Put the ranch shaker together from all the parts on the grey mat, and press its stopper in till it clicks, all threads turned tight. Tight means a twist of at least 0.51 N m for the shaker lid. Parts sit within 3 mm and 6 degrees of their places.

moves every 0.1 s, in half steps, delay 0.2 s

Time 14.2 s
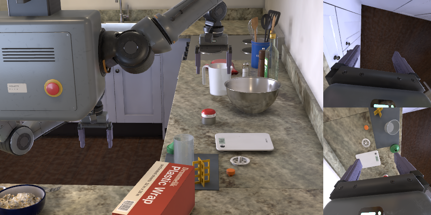C519 R544631702500600500400500509094e550543630 L436704717500600500400500509094e382664646

hold
B500498494
B499494479
B498490461
B497487451
B497486452
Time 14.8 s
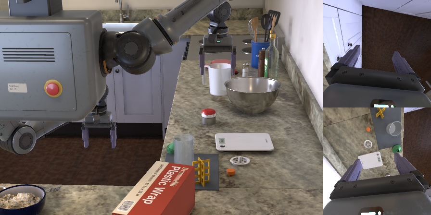C519 R550631697500600500401500513094e552543626 L442704716500600500401500513094e384664647

B498489463
B499495481
hold
hold
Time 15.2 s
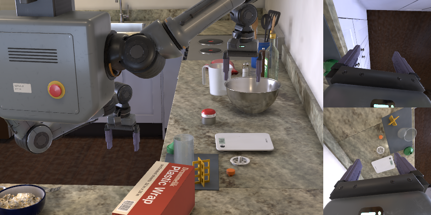C519 R567631677500600500403500526094e560543606 L463704710500600500403500526094e396664649

hold
hold
hold
hold
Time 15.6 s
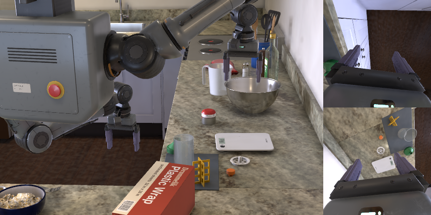C519 R566631677500600500403500526094e560543605 L462704710500600500403500526094e396664650

hold
R503500499
R507500494
R511500490
R516500485502498501500
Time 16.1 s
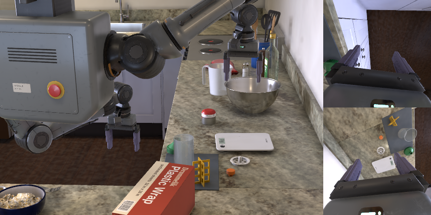C519 R566631677500600500403500526094e560543605 L462704710500600500403500526094e396664650

R519500482e504500477
R521500477502498501500e501498474
R524502471502498501500e503502469
R527506468504498502500e507506466
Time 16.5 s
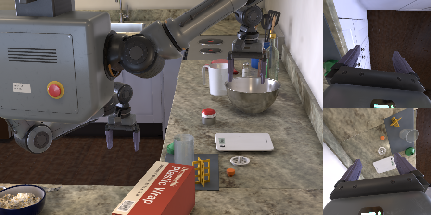C519 R570631674499600501403499525094e561543602 L462704710500600500403500526094e396664650

R528508467503496503500e507508464
R526510461503494503500e506512461
R525514459505494504500e506516457
R523520458504492506500e509520456
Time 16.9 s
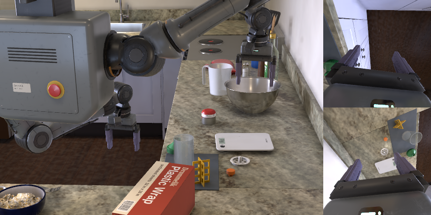C519 R575632668498600503403498524094e562545594 L462704710500600500403500526094e396664650

R519524458504492506500e509524456
R514530458506490507500e509526456
R507536459507488510500
R501540463507486510500
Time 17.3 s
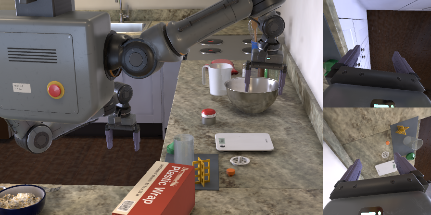C519 R581636658493600506402492517094e564549584 L462704710500600500403500526094e396664650

R492544468508484510500e508542462
R486548474508482512500e510548463
R477552479509478513500e510550472
R469556486510476511500e509550475
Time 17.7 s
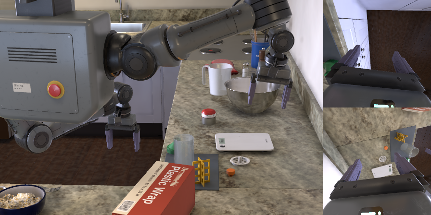C519 R581645650485598511401484506094e566557575 L462704710500600500403500526094e396664650

R461556494512474512500e509554484
R453556501511470514500e511556490
R448552507514468513500e510554498
R443550514514466513500e510552507
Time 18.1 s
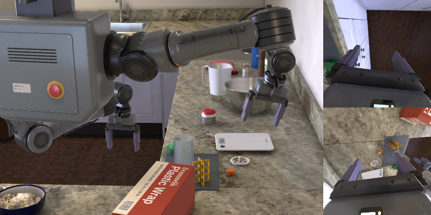C519 R574657647473595515404475486094e568568569 L462704710500600500403500526094e396664650

R439546519515464511500e509550513
R434544521516464509500e508548517
R432538524516462509500e509544524
R434534525516460507500e509538533
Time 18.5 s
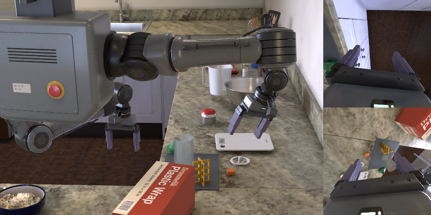C519 R562668649460590516414469459094e570580571 L462704710500600500403500526094e396665650

R434530525517460506500
R436522526515460505500
R440520521514458504500e508526541
R446516522516458503500e506516540
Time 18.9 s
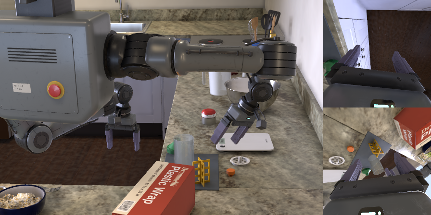C519 R547676655450586513433472431094e572589577 L462704710500600500403500526094e396664650

R452512520515460500500e504504539
R457510513514462498500e506500540
R464508512514462498500e502496538
R470508508512464497500e502494538
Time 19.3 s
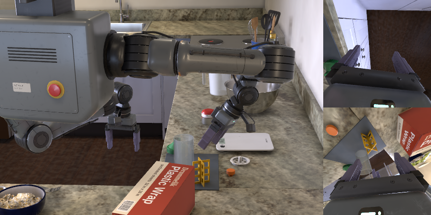C519 R536680659446584507456479413094e573593586 L462704710500600500403500526094e396664650

R475504506511466496500e502488538
R480502504509468495500e500488535
R488502503509470495500e498486530
R493502501509472495500e499484526
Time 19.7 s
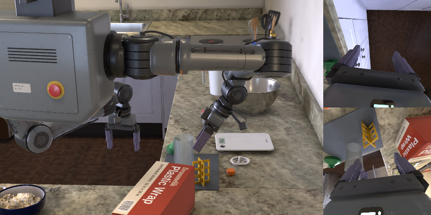C519 R527681662447585499485490402094e573591595 L462704710500600500403500526094e396664650

R496500500507476494500e500480524
R498500499505478494500
R502500501504480495500e499482522
R503500499504482495500
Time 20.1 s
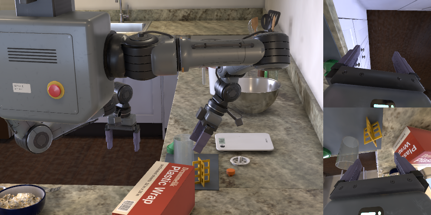C519 R525682662451587494506496400094e573587601 L462704710500600500403500526094e396664650

R504498500504486495500e499480513
R505498498503488497500
R504498500503490497500
R503500499501494498500
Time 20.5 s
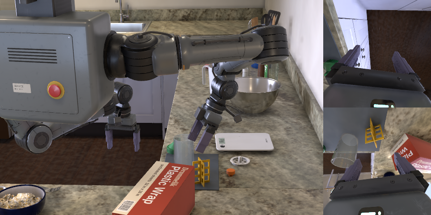C519 R526682662456589490520499402094e572584605 L462704710500600500403500526094e396664650

hold
hold
R501506498501498498460
R501516498501498498460
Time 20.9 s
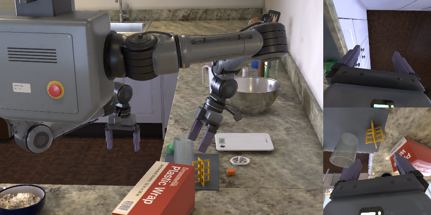C519 R526681662457590489525500403094e572583606 L462704710500600500403500526094e396664650

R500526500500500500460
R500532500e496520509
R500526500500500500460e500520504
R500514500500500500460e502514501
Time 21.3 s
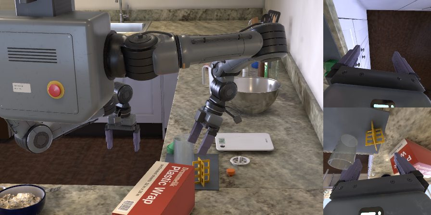C519 R527685662458590489526500403093e572584607 L462704710500600500403500526094e396664650

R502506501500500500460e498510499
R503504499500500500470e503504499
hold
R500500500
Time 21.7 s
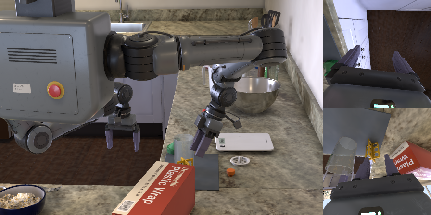C519 R527688662458590489526500403035e572587608 L462704710500600500403500526094e396665650

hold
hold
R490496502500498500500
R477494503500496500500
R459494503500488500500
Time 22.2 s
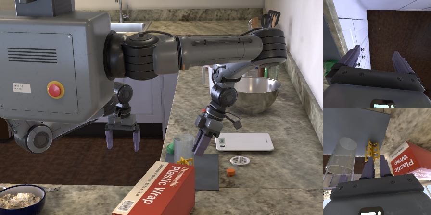C519 R527689662458590489526500403020e572587608 L462704710500600500403500526094e396664650

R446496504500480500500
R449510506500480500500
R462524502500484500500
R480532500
